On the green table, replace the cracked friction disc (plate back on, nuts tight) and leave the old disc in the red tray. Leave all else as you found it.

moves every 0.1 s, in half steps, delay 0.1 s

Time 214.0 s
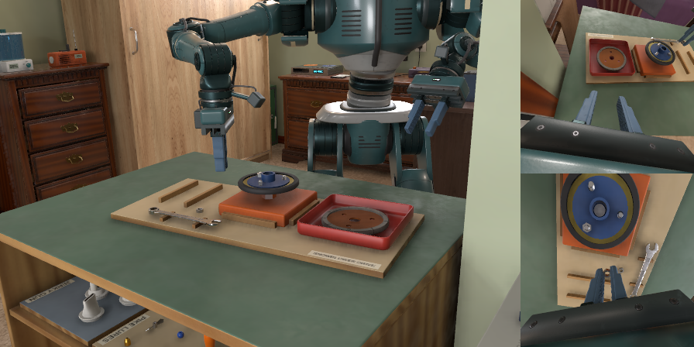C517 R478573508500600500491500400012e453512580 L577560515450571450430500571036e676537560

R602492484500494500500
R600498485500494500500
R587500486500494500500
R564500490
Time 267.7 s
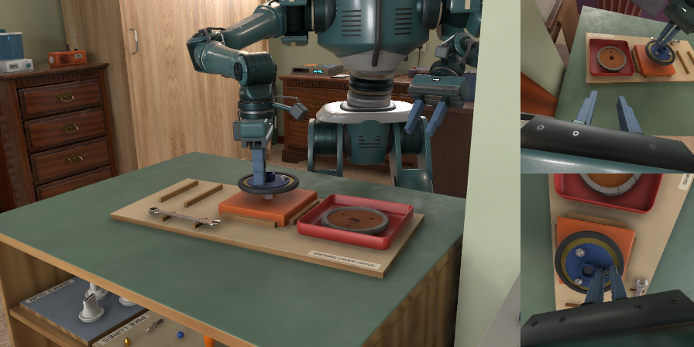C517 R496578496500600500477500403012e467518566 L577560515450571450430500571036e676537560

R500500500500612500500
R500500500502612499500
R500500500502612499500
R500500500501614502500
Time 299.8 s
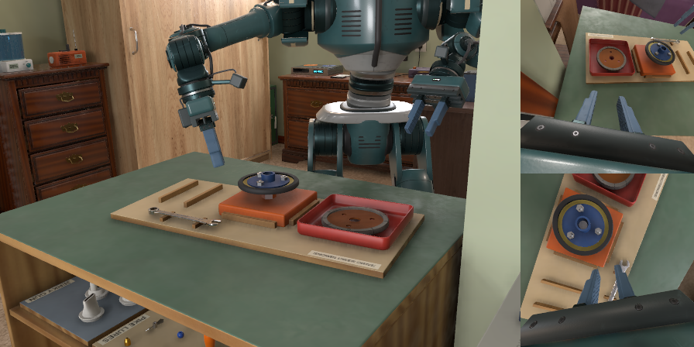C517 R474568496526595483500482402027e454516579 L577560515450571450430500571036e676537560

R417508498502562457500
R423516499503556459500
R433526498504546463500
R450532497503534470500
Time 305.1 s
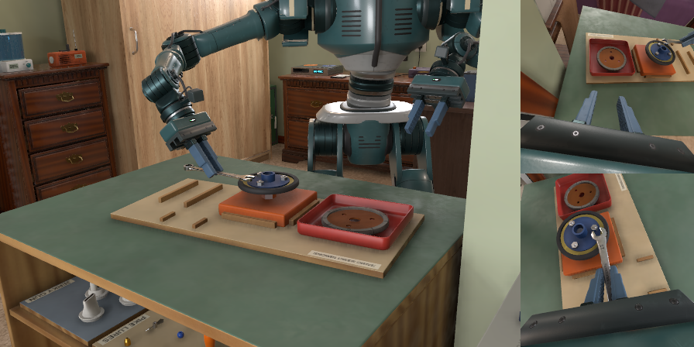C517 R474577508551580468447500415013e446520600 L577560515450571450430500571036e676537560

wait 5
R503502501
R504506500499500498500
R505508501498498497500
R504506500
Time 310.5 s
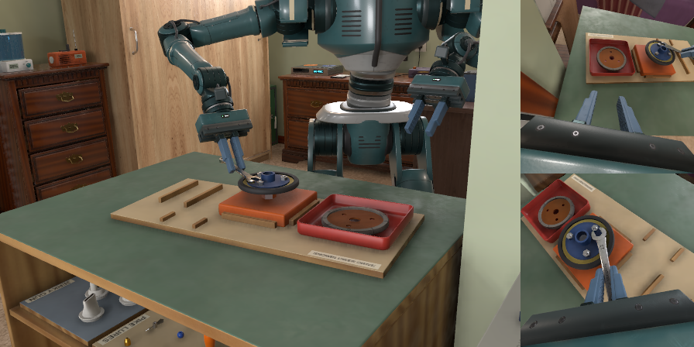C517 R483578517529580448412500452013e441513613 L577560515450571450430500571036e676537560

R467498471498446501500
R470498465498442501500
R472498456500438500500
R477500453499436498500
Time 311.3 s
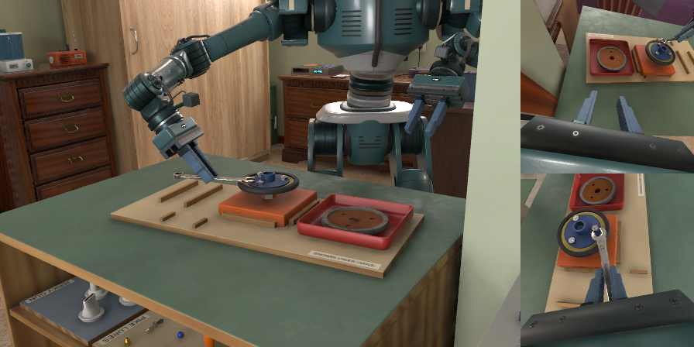C517 R472577500559580486476500403013e454523583 L577560515450571450430500571036e676537560

R497502495501490502500
hold
hold
hold
hold
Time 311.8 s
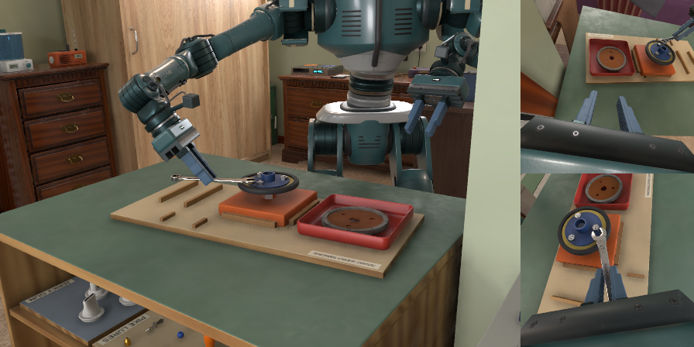C517 R472577499559580490483500401013e459522576 L577560515450571450430500571036e676537560

R500504500499500498500
R502506499500500496500
R502508499499500494500
R502508499500500496500
R503504501
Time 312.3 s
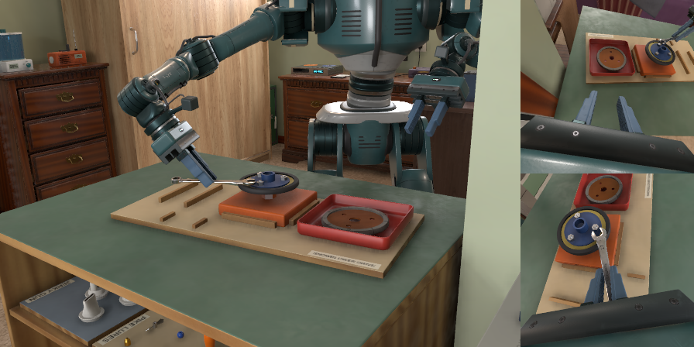C517 R472578499561579490483500401013e459523576 L577560515450571450430500571036e676537560

R507500500
R507500500
R504500500
R503498498499500498500
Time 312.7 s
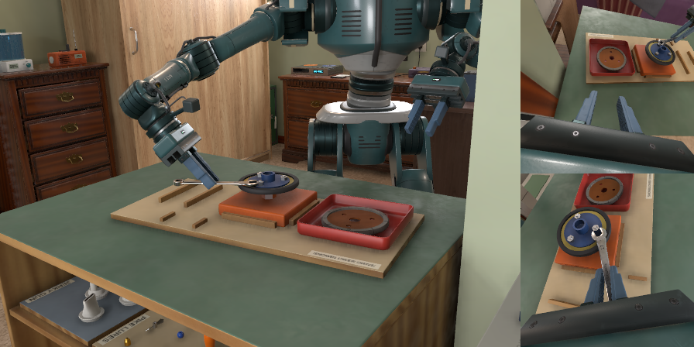C517 R473579499561578490483501401013e459524576 L577560515450571450430500571036e676537560

R505498497
R506500499
R504500500
hold
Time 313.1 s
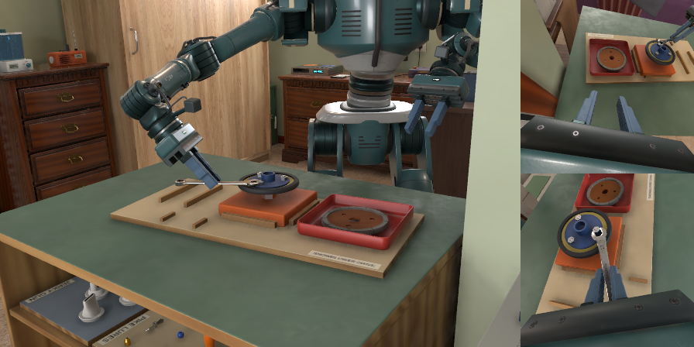C517 R474579499562578490484500401013e460524576 L577560515450571450430500571036e676537560

hold
R503498501501502502500
R505496501
R507498500499502503500
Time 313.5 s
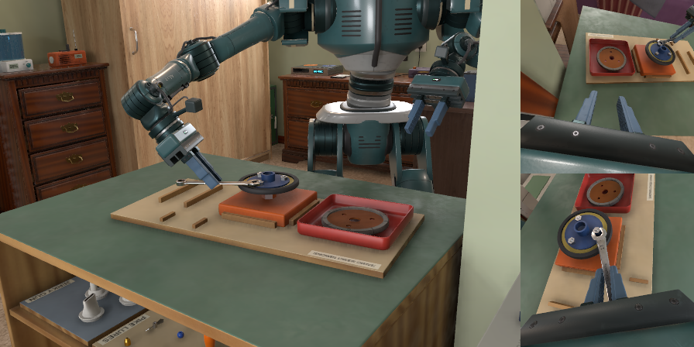C517 R474579499562578490483501401013e459524576 L577560515450571450430500571036e676537560

R508498502499504503500
R507498508501512502500
R503498512501522502500
R503500517500528500500e464492554
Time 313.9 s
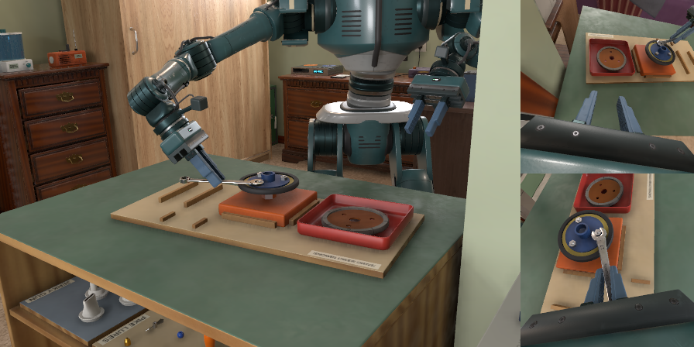C517 R476578500559579487479500402013e457524580 L577560515450571450430500571036e676537560

R505500520502534499500
R507500524502534499500
R507500524502534499500
R509500523502536499500
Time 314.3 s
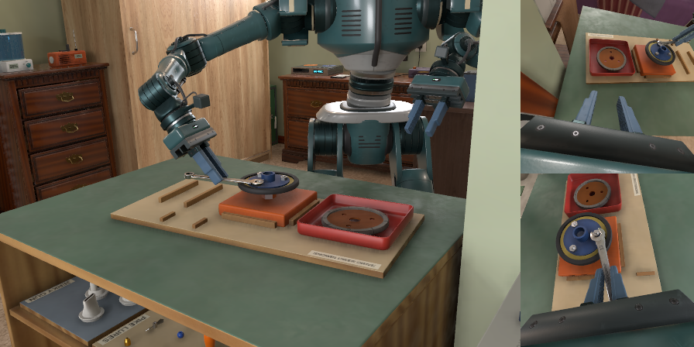C517 R477578503555580475460499408013e450522591 L577560515450571450430500571036e676537560

R511500522502536499500
R513500522502534499500
R513500522502534499500
R513500518503528498500
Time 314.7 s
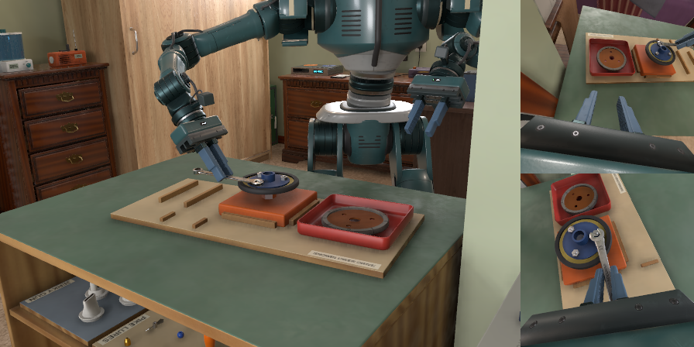C517 R479578507548580463440499420013e445519601 L577560515450571450430500571036e676537560

R511500514502522496500
hold
R505500509
hold
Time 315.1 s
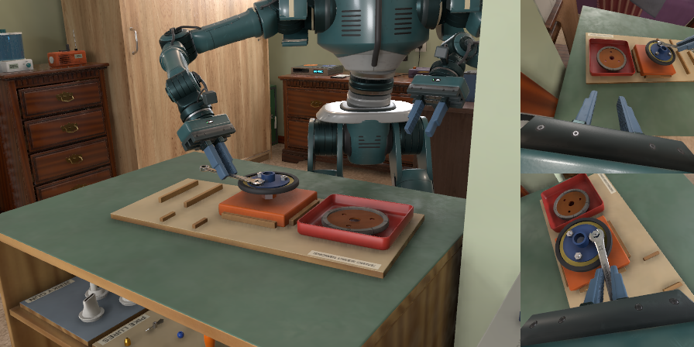C517 R480578509544579457430499428014e443517605 L577560515450571450430500571036e676537560

hold
R507500508502510499500
R511500510502514499500
R514500512502520499500
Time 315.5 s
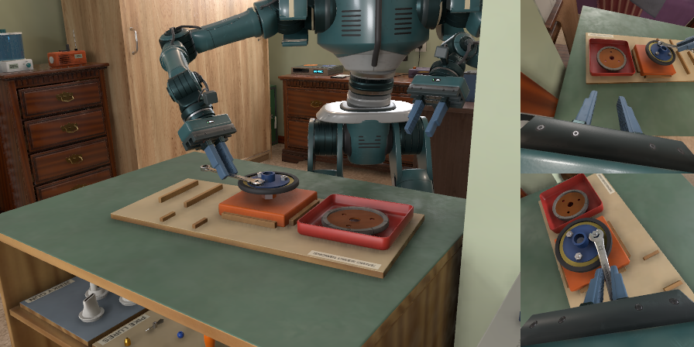C517 R481578510542579456428499430014e443517605 L577560515450571450430500571036e676537560

R518502515502526499500
R518500515503524498500
R516500511502516496500
hold
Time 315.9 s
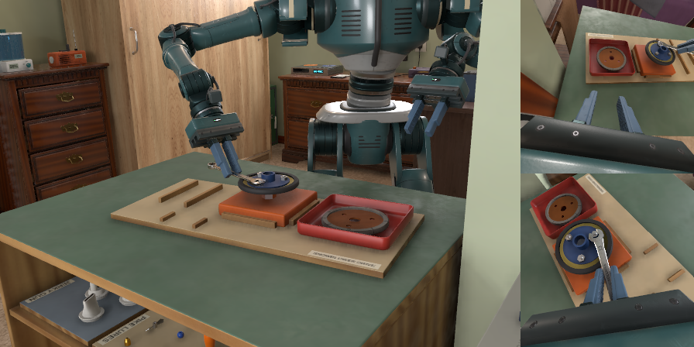C517 R482578511536579450420499441014e442515608 L577560515450571450430500571036e676537560

R510500506502506499500
hold
hold
R504500502502494496500
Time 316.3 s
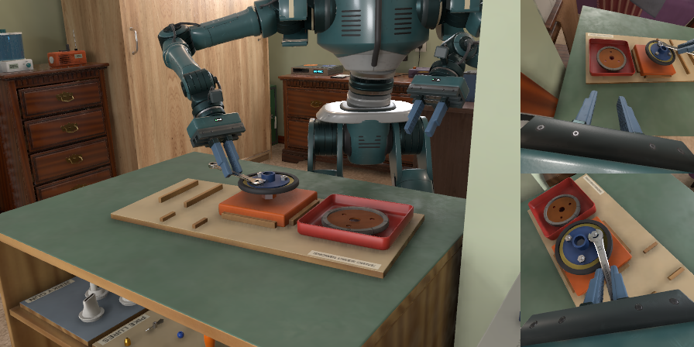C517 R483578511534579450419499442014e442515609 L577560515450571450430500571036e676537560

R499502498502486496500
R497502495502488499500
R494500494500494500500
R493500497
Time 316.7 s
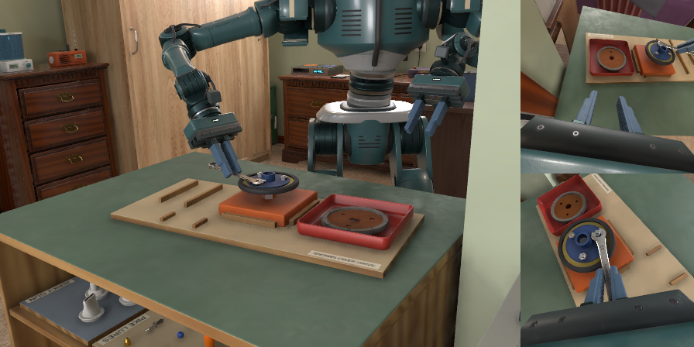C517 R483578511540579454424501435013e443516607 L577560515450571450430500571036e676537560

R491498501
R488494503
R486488504498500501500
R485480506
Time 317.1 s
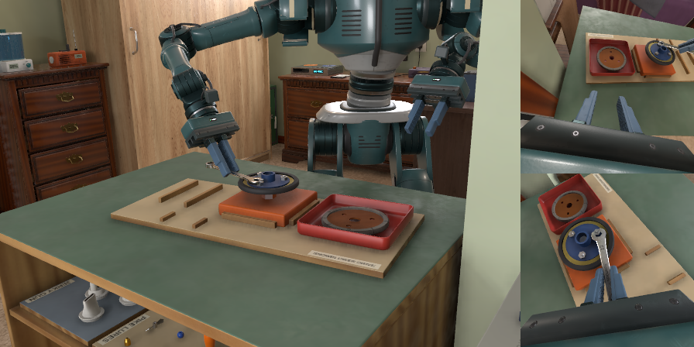C517 R481577512541579455425501434013e443515608 L577560515450571450430500571036e676537560

R484476512501498502500
R485478525501486502500
R482486536500474500500
R482498541499472498500
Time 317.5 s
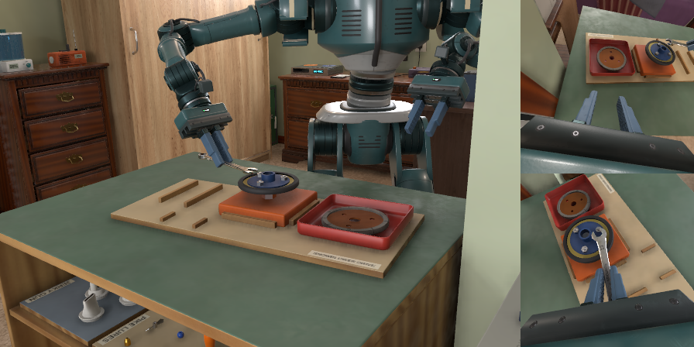C517 R478573516543580457430500429013e441512611 L577560515450571450430500571036e676537560

R483510538500474500500
R489516525500484500500
R495520512500492500500
R498516504
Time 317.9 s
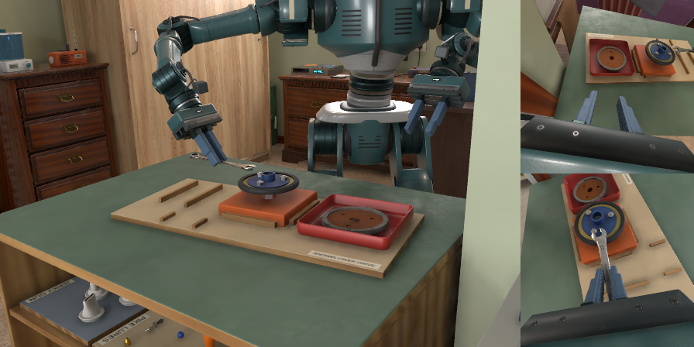C517 R475575523549579464441500419013e441510614 L577560515450571450430500571036e676537560

R500510500
hold
R500502500
hold
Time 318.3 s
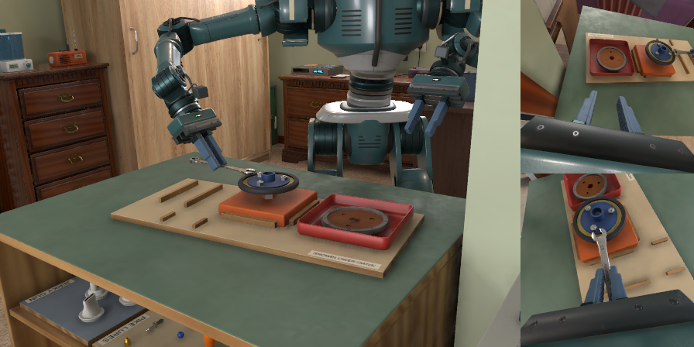C517 R475577523550579465442500419013e441511614 L577560515450571450430500571036e676537560

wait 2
R503502501499500498500
R505506501498500497500
R505508501497500495500
R505506501
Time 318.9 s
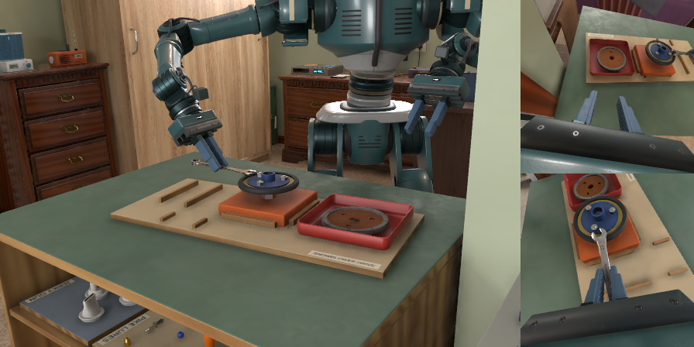C517 R475578523551578464442500418013e441511614 L577560515450571450430500571036e676537560

R506502499499500498500
R508502498
R506500499
R505500497
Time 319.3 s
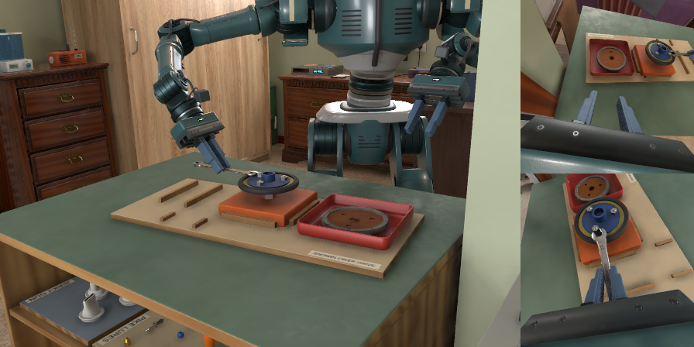C517 R477579523552577463442501419013e441512614 L577560515450571450430500571036e676537560

R502498496
R501500495
R502500496
R505498497
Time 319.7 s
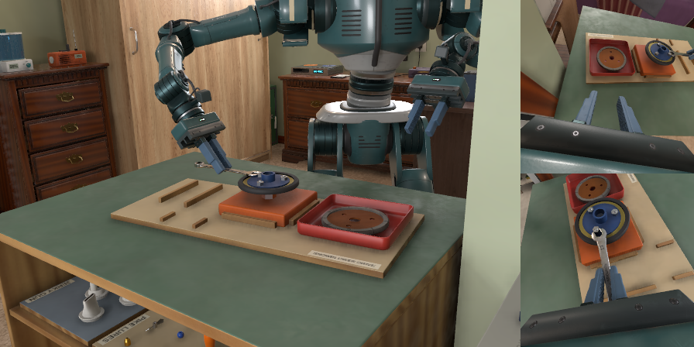C517 R477579522552577464443501418013e441513613 L577560515450571450430500571036e676537560

R503498498
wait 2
R502500499
R505498497
R508498498501502502500
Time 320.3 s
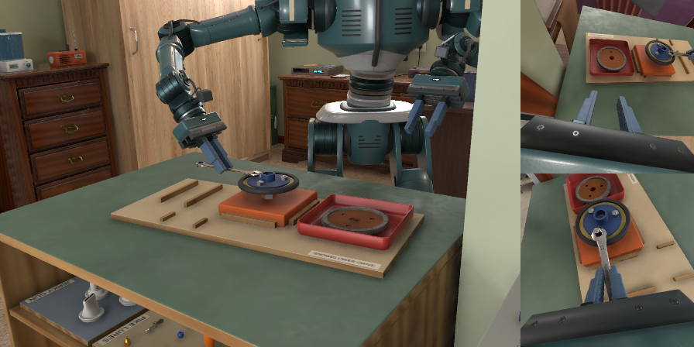C517 R478579522552577464442501418013e441513613 L577560515450571450430500571036e676537560

R509498499502504503500
R511498503501512502500
R510498508501520502500
R510500513500526500500
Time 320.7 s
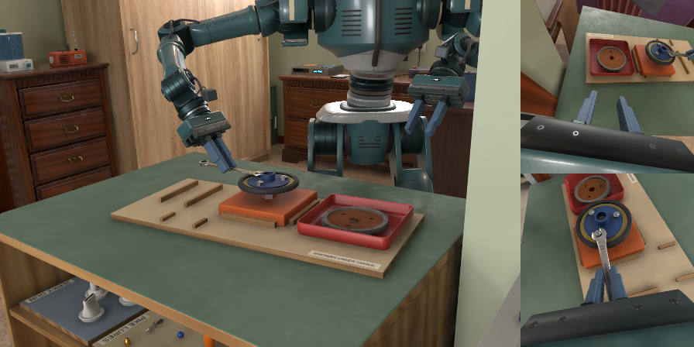C517 R480578522549579463439500421013e441512613 L577560515450571450430500571036e676537560

R514502515500530500500
R514502515499532498500
R515502514499532498500
R515502514502532499500
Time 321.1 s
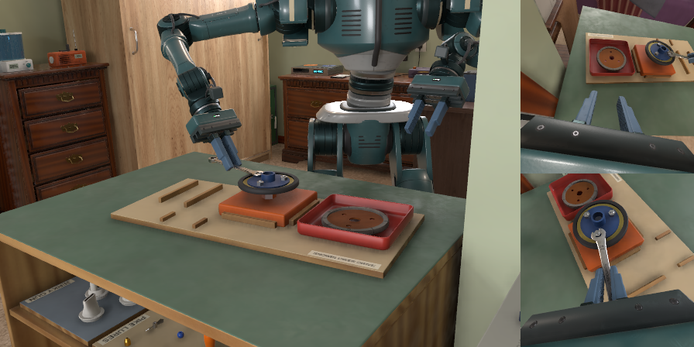C517 R483578525540579453424499435013e440508618 L577560515450571450430500571036e676537560

R517502513502532499500
R519502512501532497500
R519502512501534497500
R521502511502534496500
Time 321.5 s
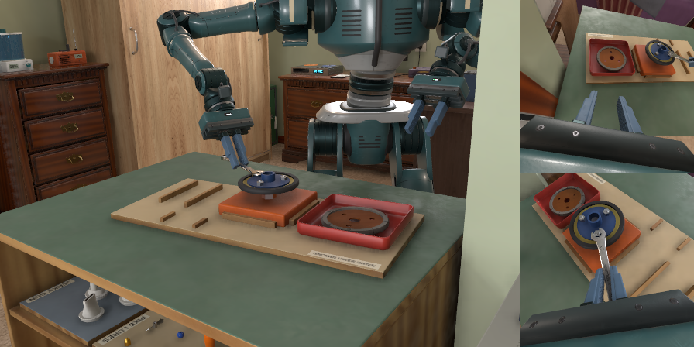C517 R486578528528578445412499453013e440506620 L577560515450571450430500571036e676537560

R520502509502532496500
R516502507502526499500
R512502505502520499500
hold
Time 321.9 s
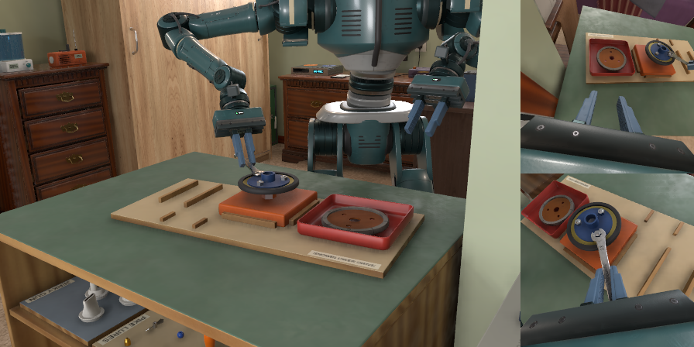C517 R490578530517578440404500472013e440508620 L577560515450571450430500571036e676537560

R504502502502508499500
hold
hold
R497502499502496499500
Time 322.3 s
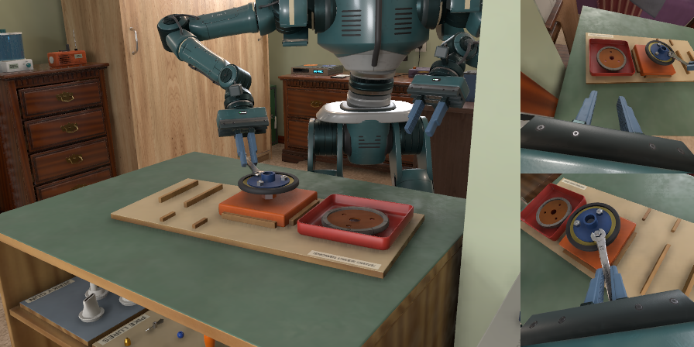C517 R491578530515578439403500476013e440508619 L577560515450571450430500571036e676537560

R493502497502490499500
R492500498502490499500
R492500498500494500500
R494498501
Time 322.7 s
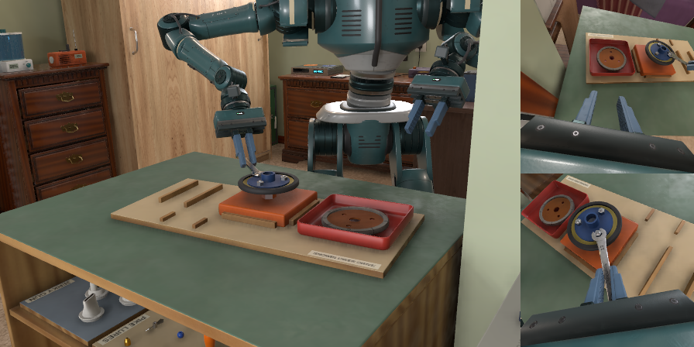C517 R490578530519578441404501470013e440507620 L577560515450571450430500571036e676537560

R493498504
R486496508501498502500
R481496511501492502500
R473496505501482502500
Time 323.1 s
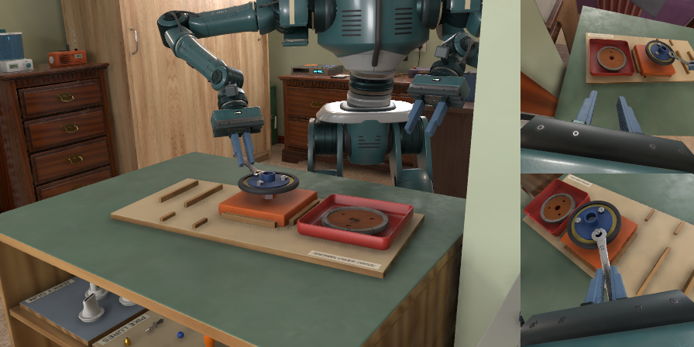C517 R488578531520579442405500468013e440506621 L577560515450571450430500571036e676537560

R467496496500470500500
R468496489500464500500
R470496481498460501500
R475498478500458500500
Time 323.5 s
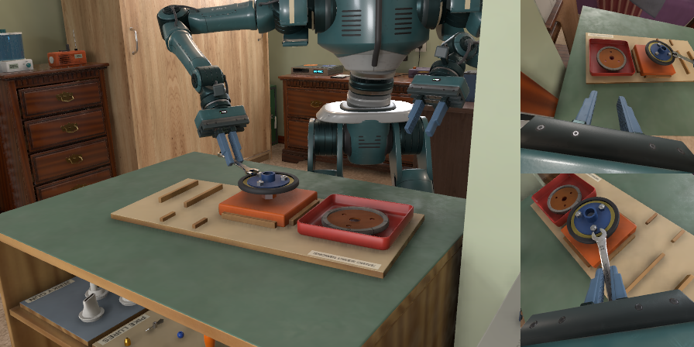C517 R482577530531579447413500450013e439502623 L577560515450571450430500571036e676537560

R475498473499454498500
R474498464499444498500
R474500457498436501500e514554426
R480500451498434501500
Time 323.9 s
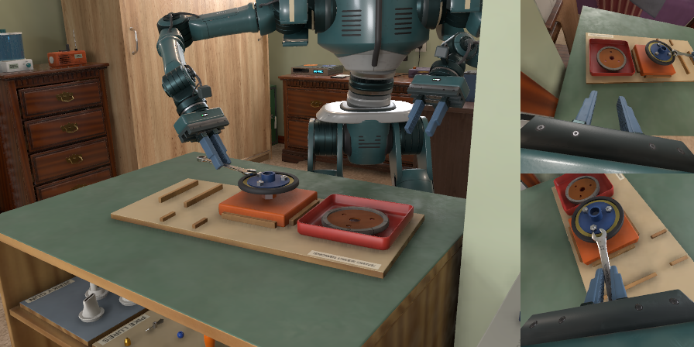C517 R476577524548579461436501423013e440509616 L577560515450571450430500571036e676537560

R485498455500442500500
R491500468500458500500
R495500480498474501500
R498500492500488500500
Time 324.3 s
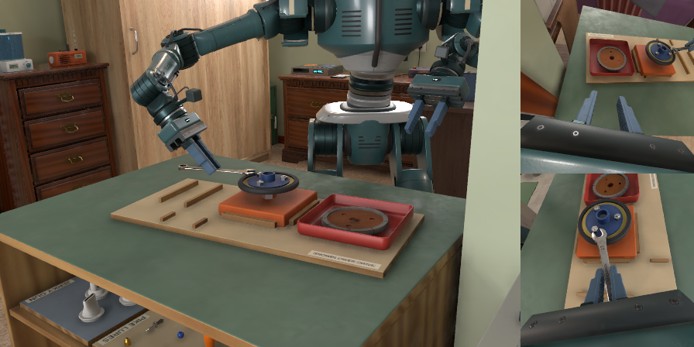C517 R472577515560578484473500404013e446519598 L577560515450571450430500571036e676537560

hold
hold
hold
hold
R500504500499500498500
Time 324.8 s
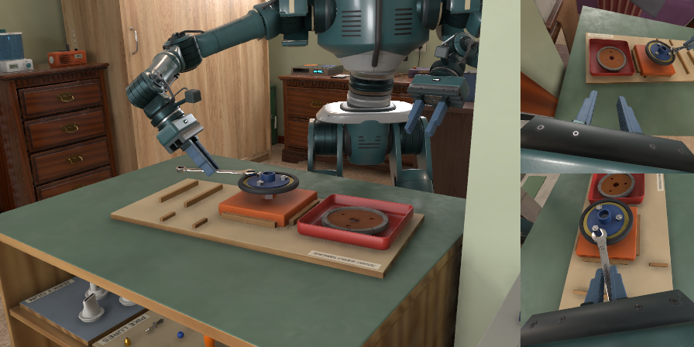C517 R472577514561578487478500402013e447520594 L577560515450571450430500571036e676537560

R503506501
R503508501500500496500
R503506501
R505504501
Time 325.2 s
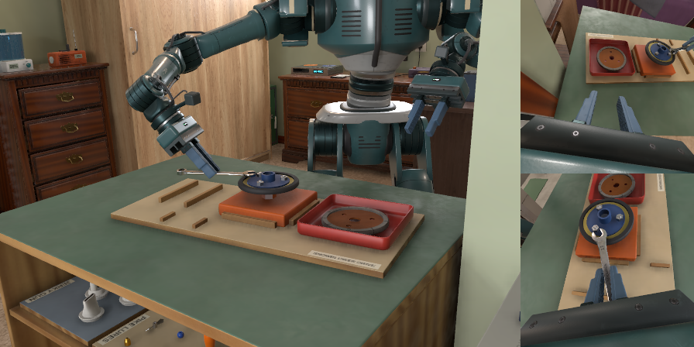C517 R472579514562577486478500402013e448521594 L577560515450571450430500571036e676537560

R507502500499500498500
R507500500
R506498499
R505498497
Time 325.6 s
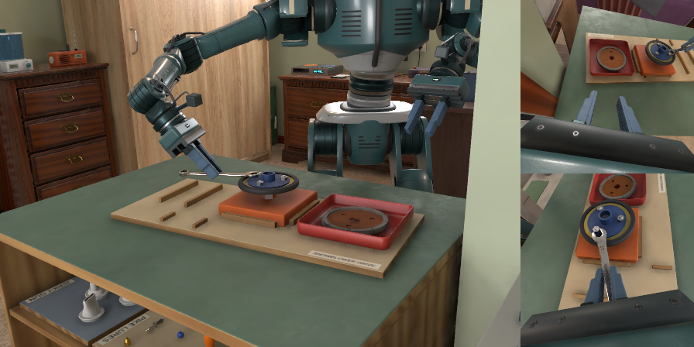C517 R474579514563576486478500402013e448521595 L577560515450571450430500571036e676537560

hold
R503500498
R504500500
hold
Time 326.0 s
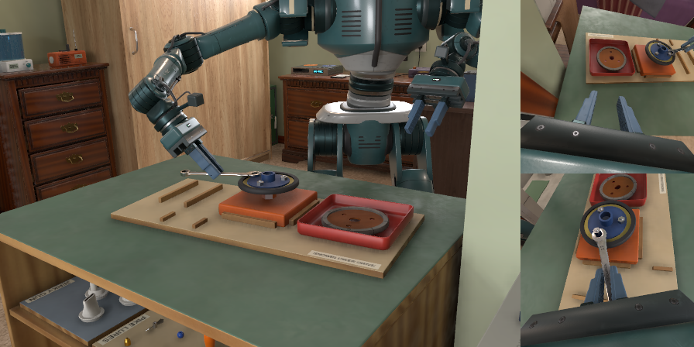C517 R474579514563576487479500402013e448521594 L577560515450571450430500571036e676537560

hold
R500500500
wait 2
R503498501501500502500
R507498500
R508498502500502504500
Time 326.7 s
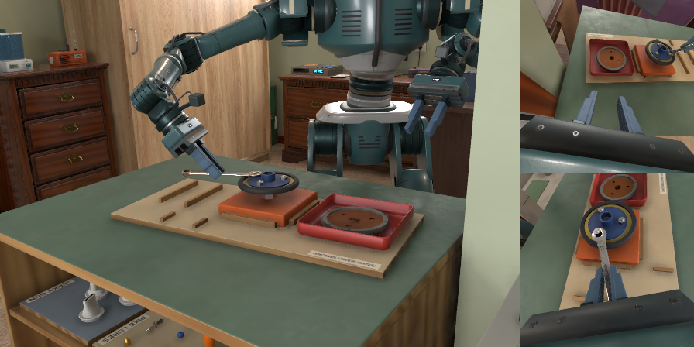C517 R475579514563577487479500402013e448521595 L577560515450571450430500571036e676537560

R509498504500506504500
R505498509501514502500
R505498513500522500500
R507498519502530499500
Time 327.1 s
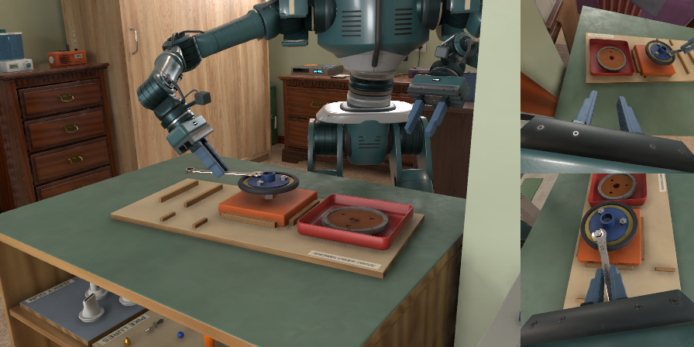C517 R477579515560578484474500403013e446520597 L577560515450571450430500571036e676537560

R507498524502536499500
R510498524502536499500
R512500523502536499500
R512500523501536497500
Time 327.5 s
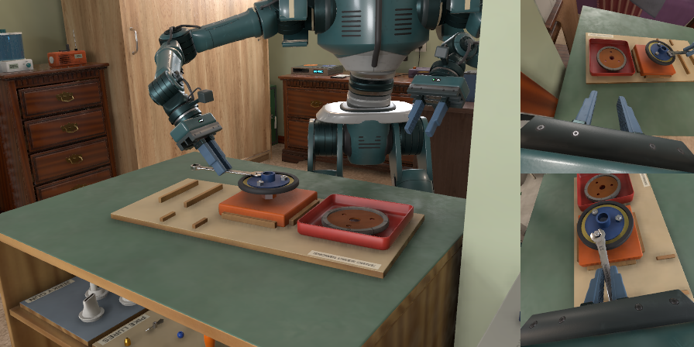C517 R478578519555579471453499411013e443516607 L577560515450571450430500571036e676537560

R514500524501536497500
R516500523502536499500
R519500524503536498500
R519502524503538498500
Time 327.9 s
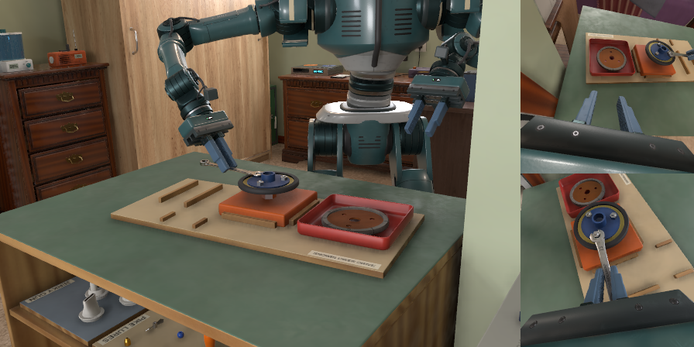C517 R480578522546578458434499425013e440510615 L577560515450571450430500571036e676537560

R520502523502536499500
R518502519503530498500
R516502516502522496500
R512502512502514496500
